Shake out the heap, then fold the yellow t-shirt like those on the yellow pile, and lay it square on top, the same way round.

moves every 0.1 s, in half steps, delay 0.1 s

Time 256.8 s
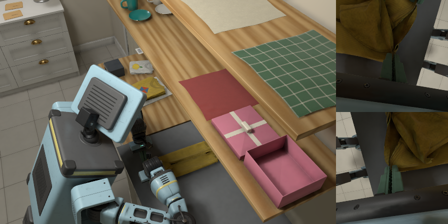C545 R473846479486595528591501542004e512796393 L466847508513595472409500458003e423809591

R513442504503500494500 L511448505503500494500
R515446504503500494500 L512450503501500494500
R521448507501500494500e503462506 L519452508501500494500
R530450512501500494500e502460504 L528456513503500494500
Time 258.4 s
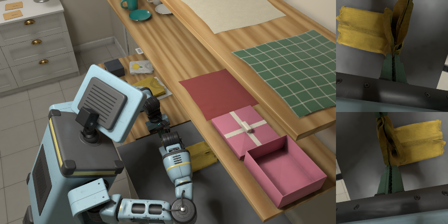C545 R504813493503594535590482541004e514778399 L494817520528594479410517459003e432791589

R545492521501500496500e501492512 L540494517503500496500
R547496522501500496500 L543498519503500496500
R547498520501500496500 L543500519501500496500
R547498520503500496500 L542498517501500494500
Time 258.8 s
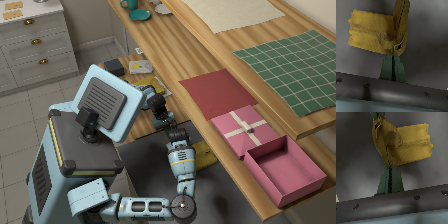C545 R514812497505593536589479541004e514777402 L502816524531593480411521460003e434791587

R547500520503500494500 L542500517
R549502520 L541502519501500496500
R545506521501500496500 L540504517501500496500
R545510521501500496500 L540508517503500494500
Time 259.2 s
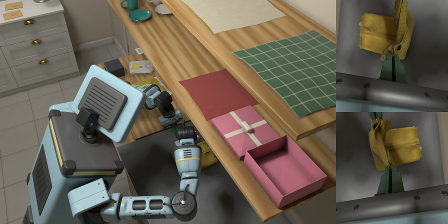C545 R523811501508592537588476541004e514778406 L510816528533593481411523460003e436790585

R545512519501500494500e500502518 L540512517e507496493
R545512519503500496500e500502516 L538512517501498496500
R545512521503500496500e500504520 L540510517501498494500
R545516521501500496500 L540512517501500494500
